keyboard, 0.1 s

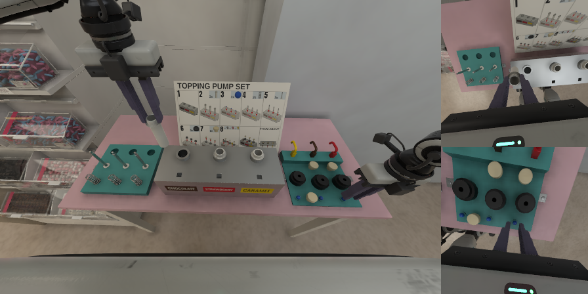R 436 485 174, 0 100 0, 100 0 -2, 23. L -183 258 303, 0 100 1, 100 0 2, 29. Base. Head 0 52. Camera 515, 0 79 61, 100 0 0

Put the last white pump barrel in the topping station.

L> d15 f4 s4 e1 x8
